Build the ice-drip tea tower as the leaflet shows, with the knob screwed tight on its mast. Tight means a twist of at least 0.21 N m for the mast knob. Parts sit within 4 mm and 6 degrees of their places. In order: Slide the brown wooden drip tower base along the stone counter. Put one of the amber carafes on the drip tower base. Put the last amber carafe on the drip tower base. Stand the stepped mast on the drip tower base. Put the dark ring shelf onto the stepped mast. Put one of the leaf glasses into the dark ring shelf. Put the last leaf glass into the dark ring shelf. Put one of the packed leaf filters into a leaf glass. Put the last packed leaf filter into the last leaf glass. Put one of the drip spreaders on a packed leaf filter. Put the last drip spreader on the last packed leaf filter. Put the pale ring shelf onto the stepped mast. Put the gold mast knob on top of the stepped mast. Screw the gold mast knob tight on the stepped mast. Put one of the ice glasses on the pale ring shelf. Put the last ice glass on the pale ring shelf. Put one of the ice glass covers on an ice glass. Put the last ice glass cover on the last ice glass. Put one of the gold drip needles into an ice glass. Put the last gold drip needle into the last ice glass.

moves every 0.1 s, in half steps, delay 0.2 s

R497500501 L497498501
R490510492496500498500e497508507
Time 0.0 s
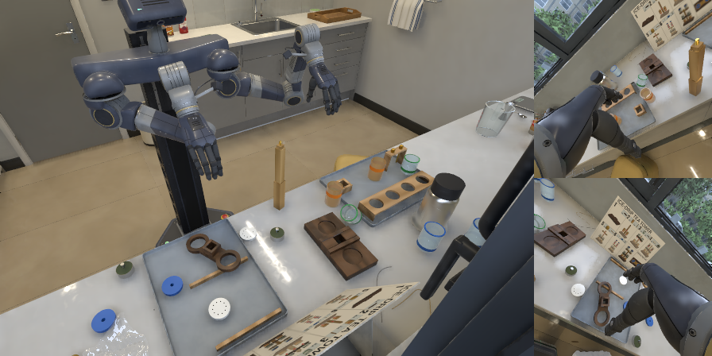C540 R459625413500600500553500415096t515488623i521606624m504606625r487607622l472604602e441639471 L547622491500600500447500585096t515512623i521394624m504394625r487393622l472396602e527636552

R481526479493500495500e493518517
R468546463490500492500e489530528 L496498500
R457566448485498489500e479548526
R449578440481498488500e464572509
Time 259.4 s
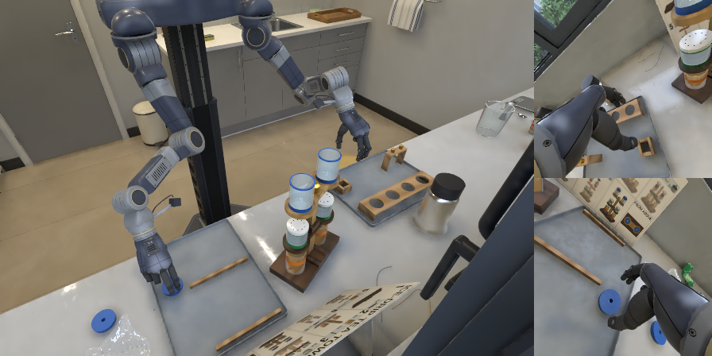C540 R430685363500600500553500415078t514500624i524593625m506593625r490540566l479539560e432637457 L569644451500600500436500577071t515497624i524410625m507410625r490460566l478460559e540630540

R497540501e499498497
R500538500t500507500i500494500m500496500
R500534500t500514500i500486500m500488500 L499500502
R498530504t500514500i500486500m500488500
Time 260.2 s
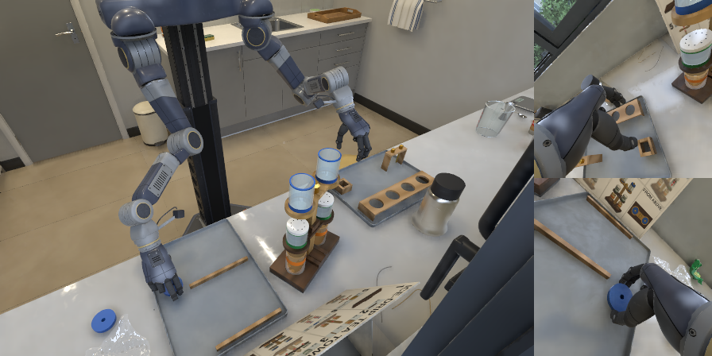C540 R430697363500600500553500415053t515512624i524581625m506581625r490540566l479539560e431637458 L569644451500600500436500577071t515497624i524410625m507410625r490460566l478460559e540630540

Rt501518498i499491499m500494498r500500497l501500497
Rt501518498m500493498r500500497l501501497
Rt501518498i499491499m500491499r500500497l501501497
Rr500500497
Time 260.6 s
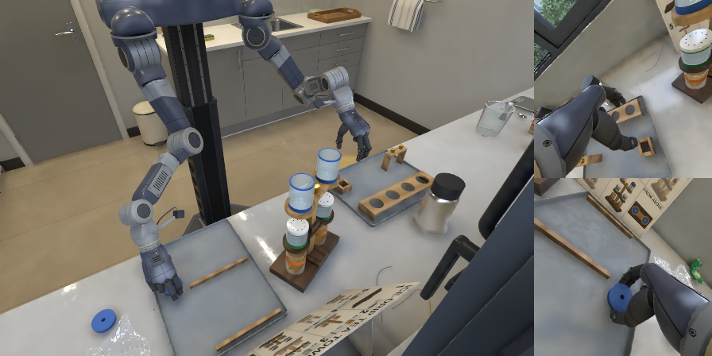C540 R430697363500600500553500415052t515513624i524579625m506581625r490540564l479539557e431638458 L569644451500600500436500577071t515497624i524410625m507410625r490460566l478460559e540630540

R500498500i499490499r500500497l500500498
R500486500r500500497l500500498
R503468503500498500500
R524446516500496500500t500518497r500501498l500501498
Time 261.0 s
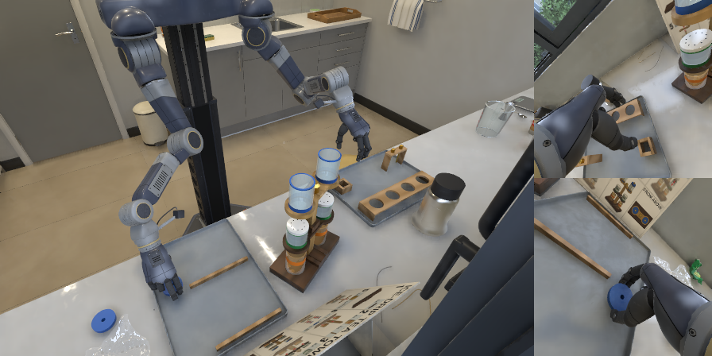C540 R430697363500600500553500415051t515513624i524579625m506580625r490540560l479540554e431637458 L569644451500600500436500577071t515497624i524410625m507410625r490460566l478460559e540630540

R547428532501494498500
R562414543500494500500e522500535
R570406546500494500500r499501498l500501499e527496533
R573402548501492498500
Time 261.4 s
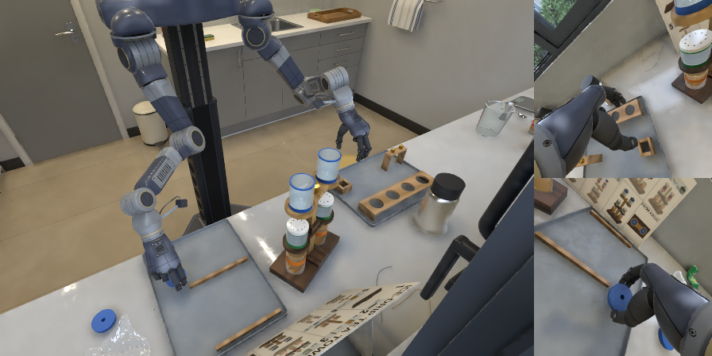C540 R437684367500600500556500417051t514514624i524579625m506580625r491541558l479541552e434638464 L569644451500600500436500577071t515497624i524410625m507410625r490460566l478460559e540630540

R573402548503492499500
R573402548502492501500r500502499 L497498501
R573400548500492500500
R573400548500492500500e549472503
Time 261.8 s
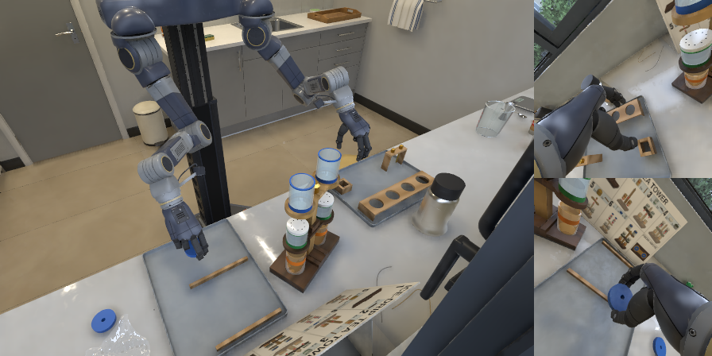C540 R453663377500600500560500420051t514514624i524579625m506580625r490542556l478542551e439637469 L569644451500600500436500577071t515497624i524410625m507410625r490460566l478460559e540630540

R573400548503492499500
R575402548503492499500
R573402548500492500500
R572402547500492500500
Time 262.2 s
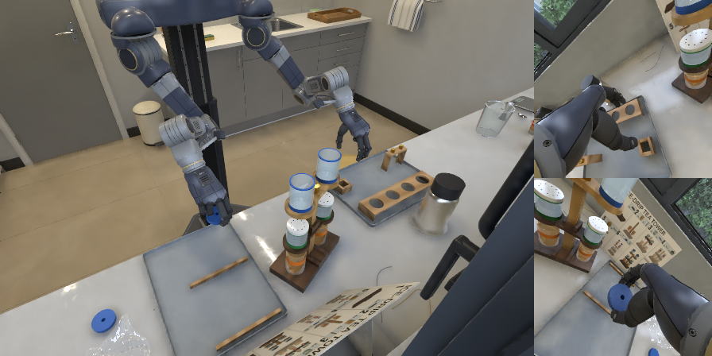C540 R470641387500600500565500424051t514514624i524579625m506580625r490543556l478542551e449630469 L569644451500600500436500577071t515497624i524410625m507410625r490460566l478460559e540630540

R572402547502492501500e555442497
R574402546502492501500e556436500
R577406545500492500500e551436502
R586418538501490498500
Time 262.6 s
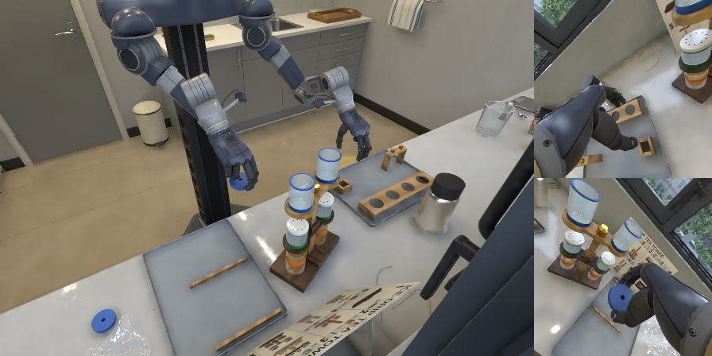C540 R487619397500600500569500428050t514514624i524578625m506580626r490543556l478542551e461619469 L569644451500600500436500577071t515497624i524410625m507410625r490460566l478460559e540630540

R600430530501490498500
R613454519500492500500t502518498i500492499m500491498
R621478507500492500500
R621498496499490497500
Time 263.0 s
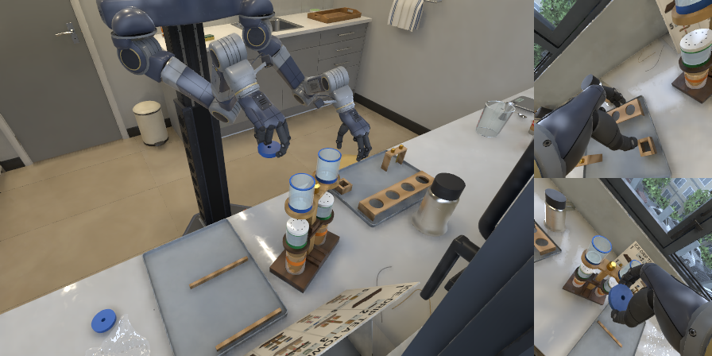C540 R508603405500600500574500433050t514514624i524578625m506580626r490543556l478542551e469605469 L569644451500600500436500577071t515497624i524410625m507410625r490460566l478460559e540630540

R612512490499492497500
R588514491499494497500
R558510491500496496500
R528506496
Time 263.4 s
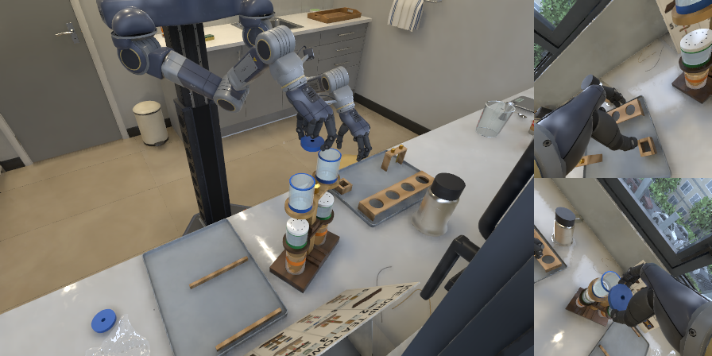C540 R534603404498600500578501438050t515514624i524578625m506580625r490543556l478542551e473595465 L569644451500600500436500577071t515497624i524410625m507410625r490460566l478460559e540630540

R505502498
Re503496503
hold
hold
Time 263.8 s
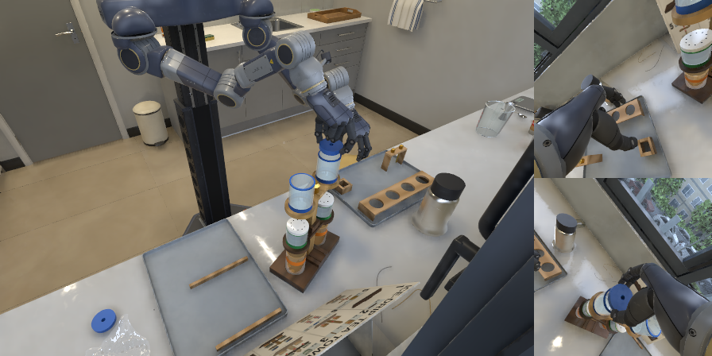C540 R540604402500600500579500439050t515514624i524578625m506580625r490543556l478542551e473593465 L569644451500600500436500577071t515497624i524410625m507410625r490460566l478460559e540630540

hold
hold
R496500500
R494500500
hold
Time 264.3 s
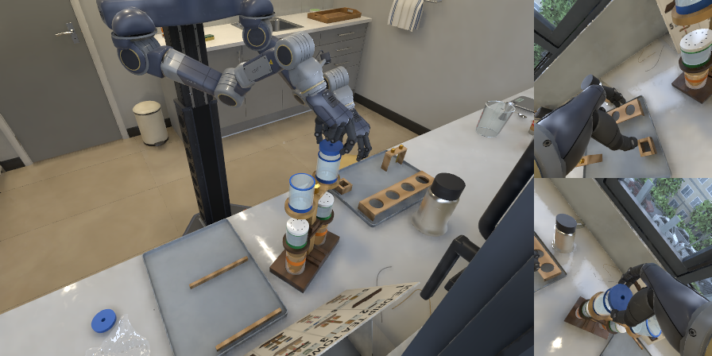C540 R540604402500600500579500439050t515514624i524578625m506580625r490543556l478542551e473593465 L569644451500600500436500577071t515497624i524410625m507410625r490460566l478460559e540630540

hold
hold
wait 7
R497508503497500501500
R498520504
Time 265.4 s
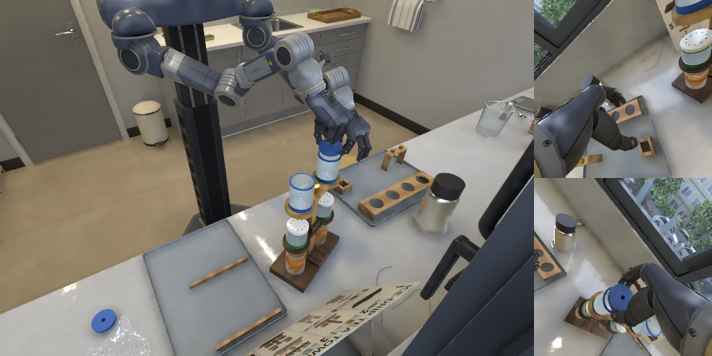C540 R540604402500600500579500439050t515514624i524578625m506580625r490543556l478542551e473593465 L569644451500600500436500577071t515497624i524410625m507410625r490460566l478460559e540630540

R498522504497500501500
R497518503
R496512500
R496502500
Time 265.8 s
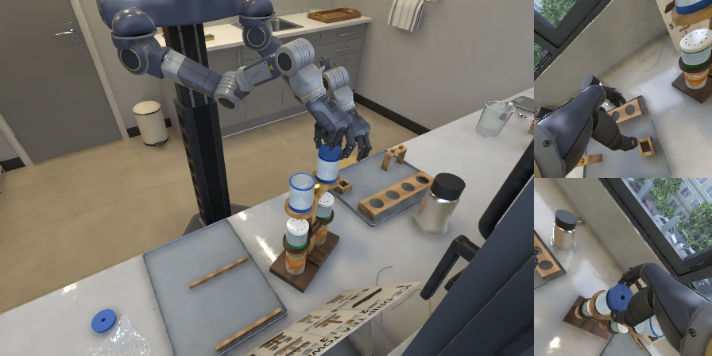C540 R540609403499600498579500439050t515514624i524578625m506580625r490543556l478542551e472597466 L569644451500600500436500577071t515497624i524410625m507410625r490460566l478460559e540630540

hold
hold
Rt502514498i499494499m500493498
Rt501505500i500498500m500498500
Rt500499500i500501500m500501500
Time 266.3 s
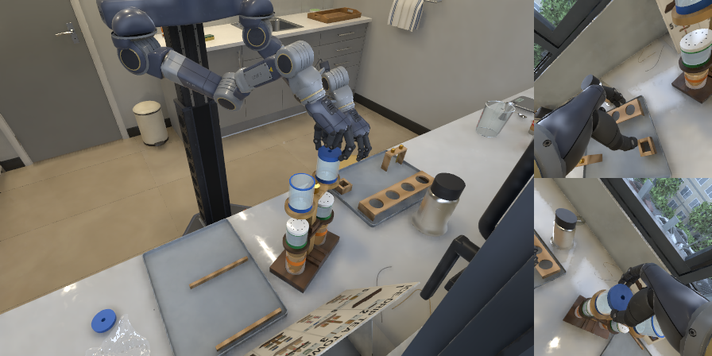C540 R540609403499600498579500439051t515514624i524578625m507580625r490543556l478542551e472597466 L569644451500600500436500577071t515497624i524410625m507410625r490460566l478460559e540630540

Rt499498500i500502500m500502500
Rt500497500i500503500m500503500
R497494501t500496500i500504500m500504500
R497470501t500491500i500510500m500508500r500498504l501498502
R490450498t500493500i499508500m500506500l500499503
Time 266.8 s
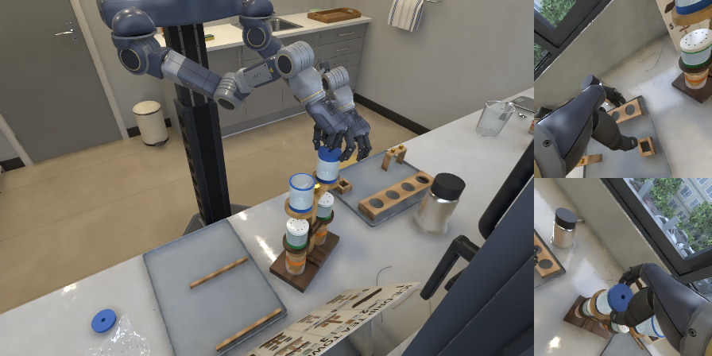C540 R540609403499600498579500439058t515510624i525582625m507584625r490543556l478542551e472597466 L569644451500600500436500577071t515497624i524410625m507410625r490460566l478460559e540630540

R455456484500506500500r500498507l500498506
R417472466500514500500t500496500i499504500m500503500r500500504
R392482453500520500500m500503500r500500502l500500503
R381486448500522500500r500500502l501500502e487520484
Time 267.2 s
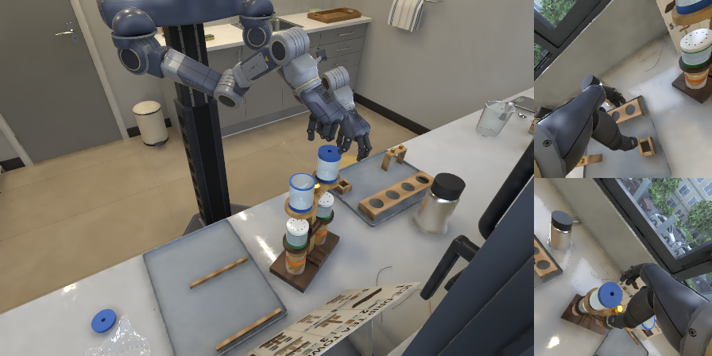C540 R531601399499600498576499435073t515502625i524591626m507591625r490541563l478539557e472595464 L569644451500600500436500577071t515497624i524410625m507410625r490460566l478460559e540630540

R376496449500524500500e485522483
R376510449500524500500r500500502e481528477
R381528448502524501500r500500502l500500501e477536477
R384544450502524501500
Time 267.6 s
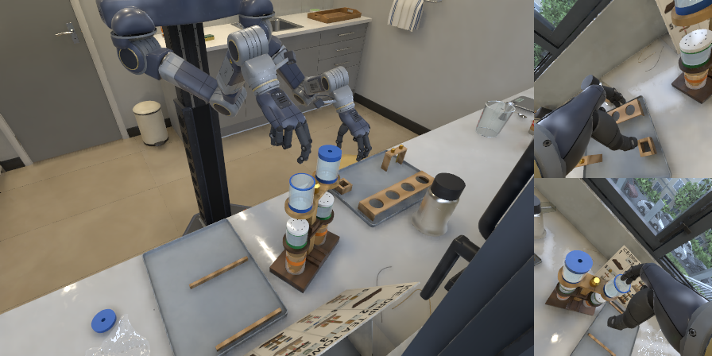C540 R505600388500600498563499423078t515500625i523593626m507593625r490541565l479539559e469601460 L569644451500600500437500577071t515497624i524410625m507410625r490460566l478460559e540630540

R390560452500524500500
R395570456500522500500
R398574458500522500500
R398576458500522500500e464544494
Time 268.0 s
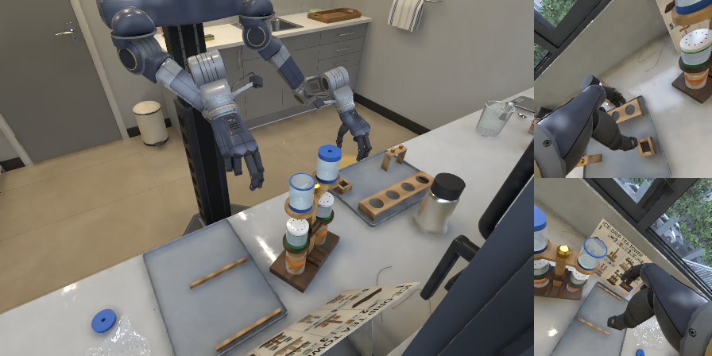C540 R481613378500600499548499413078t515500625i523593626m507593625r490541566l479539560e461612457 L569644451500600500436500577071t515497624i524410625m507410625r490460566l478460559e540630540

R398578458499522502500e465540496
R400576459499522502500
R400576459500522500500
R400576459500522500500
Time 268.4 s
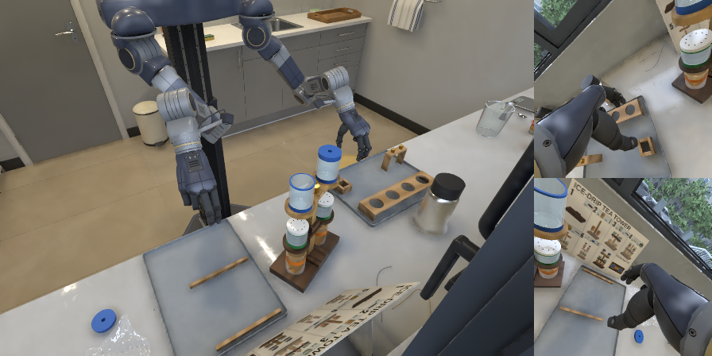C540 R459630368499600499533499406078t515500625i523593626m507593625r490541566l479539560e453622456 L569644451500600500436500577071t515497624i524410625m507410625r490460566l478460559e540630540

R400576459500522500500
R400576459500524500500
R402578459500524500500e470514483
R402576459500522500500e472508480
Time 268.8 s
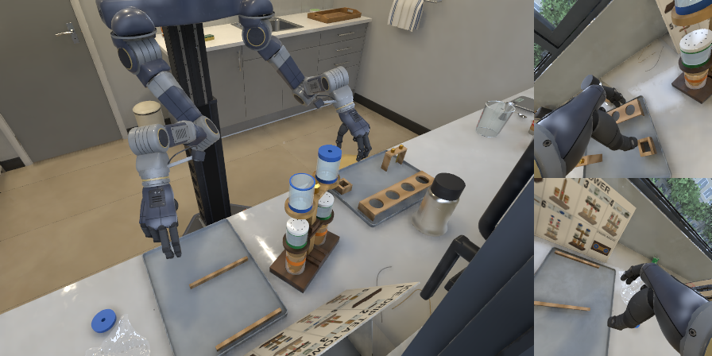C540 R438647359500600500516500401078t515500625i523593626m507593625r490541566l479539560e444628453 L569644451500600500436500577071t515497624i524410625m507410625r490460566l478460559e540630540

R403574458498522499500e468506474
R400576459498522499500e467504471
R400578459500522500500
R403576458499522502500
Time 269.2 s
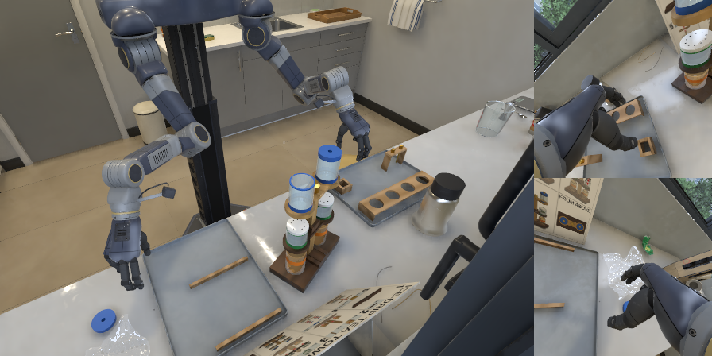C540 R416664350500600500499500400078t515500625i523593626m507593625r490541566l479539560e437629448 L569644451500600500436500577071t515497624i524410625m507410625r490460566l478460559e540630540

R407572459497522501500
R413566464497520501500
R432550472497514501500
R453534478497510501500
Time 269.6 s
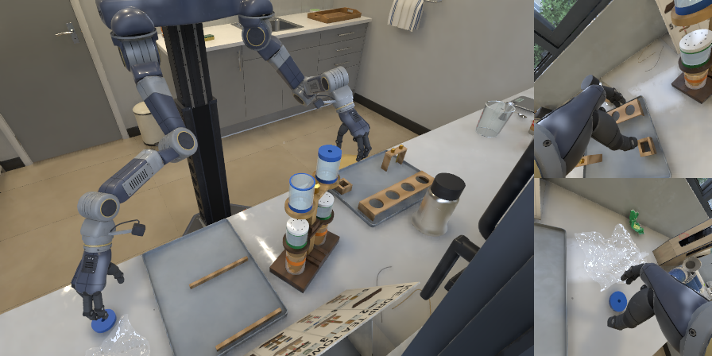C540 R395681341500600501483501401078t515500625i523593626m507593625r490541566l479539560e428628438 L569644451500600500436500577071t515497624i524410625m507410625r490460566l478460559e540630540

R476516490
R494502498500502500500
hold
hold
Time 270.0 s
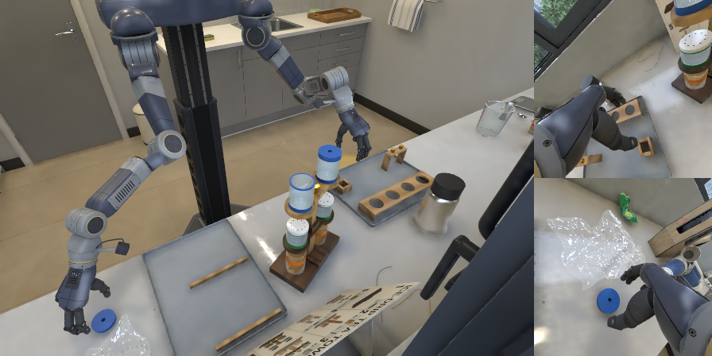C540 R389686339500600500478500402078t515500625i523593626m507593625r490541566l479539560e423626435 L569644451500600500436500577071t515497624i524410625m507410625r490460566l478460559e540630540

R499498502
hold
hold
R501498503
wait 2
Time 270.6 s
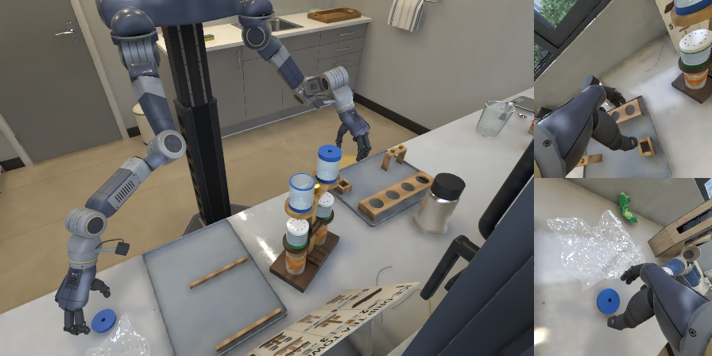C540 R389686338500600500478500402078t515500625i523593626m507593625r490541566l479539560e423626435 L569644451500600500436500577071t515497624i524410625m507410625r490460566l478460559e540630540

hold
R501516503
R503534503
R503540503
R499538502t500503500i500497500m500496500
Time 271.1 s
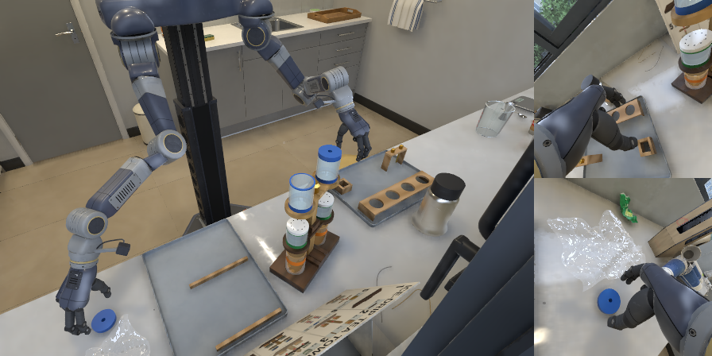C540 R389688339500600500478500402078t515500625i523593626m507593625r490541566l479539560e423627435 L569644451500600500436500577071t515497624i524410625m507410625r490460566l478460559e540630540

R499536502t500511500i500489500m500488500
R499532502t500511500i500489500m500488500
R498518504t500511500i500489500m500488500
Rt500509500i500495500m500495500
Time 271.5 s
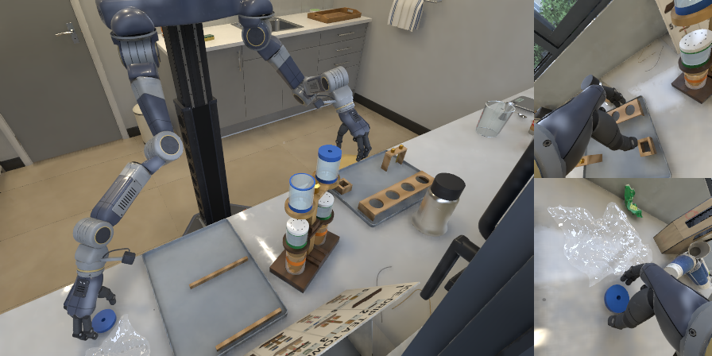C540 R390697338500600501478501402063t515507625i523585626m507585626r490541566l479539560e420627435 L569644451500600500436500577071t515497624i524410625m507410625r490460566l478460559e540630540

Rt500498500i500499500m499500500
Rt500505500i500498500m500497499r500500499l500500499
Rt501512499i500495499m500493498r500500497l500500497
Rt501518498i499492499m500491498l501500497
Rr500500497
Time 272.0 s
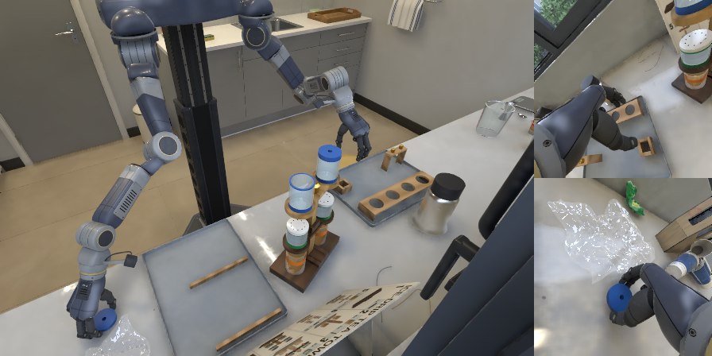C540 R389698339500600500478500402054t515511625i524580626m506580625r490541565l478539559e420627435 L569644451500600500436500577071t515497624i524410625m507410625r490460566l478460559e540630540

Rt501518497i499491499m500489498r500500497l501501498
R499496502l501500498
R499484502r500500497l500500498e510494498
R506468502l500500498
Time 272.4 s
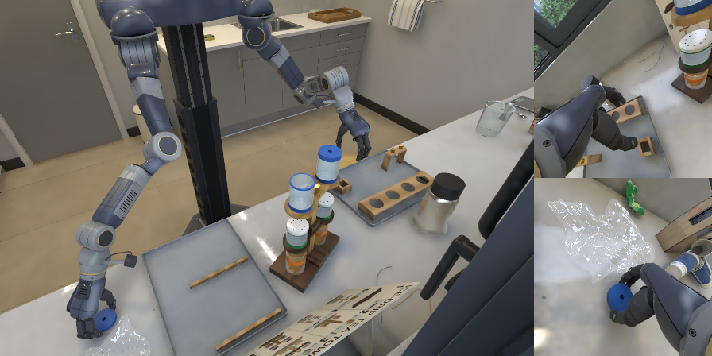C540 R389698339500600500478500402051t515512624i523579625m506579625r490541561l479540556e420627435 L569644451500600500436500577071t515497624i524410625m507410625r490460566l478460559e540630540

R530450510500494500500r500501497l500500498
R557434519500488500500
R575422527500484500500t500518498r499501498l500501498
R585414529500482500500
